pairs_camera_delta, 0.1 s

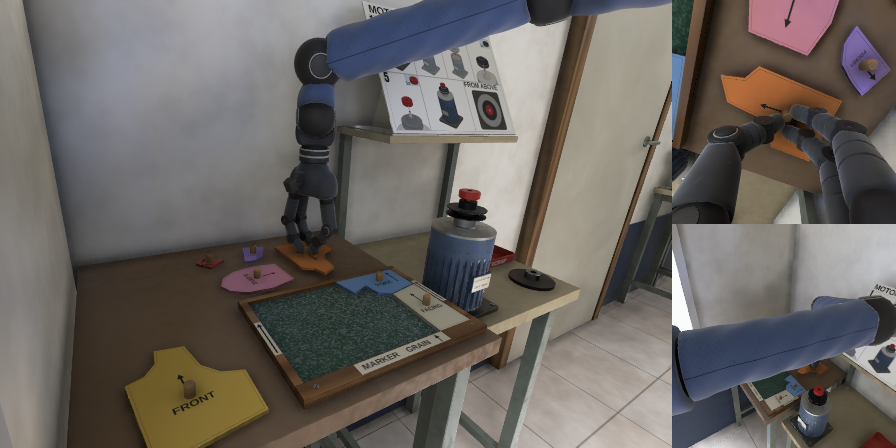R -55 42 800, -6 94 33, -81 -24 54, 0, tips 0 -10 176, 15 17 178, -15 8 177. Camera 337, 6 -94 -32

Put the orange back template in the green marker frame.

position x=+1 y=-17 z=-6 grip=-1 thumb thumb_x=+0 thumb_y=+5 thumb_z=-2 index index_x=+0 index_y=-5 index_z=-2 middle middle_x=+0 middle_y=+0 middle_z=+0
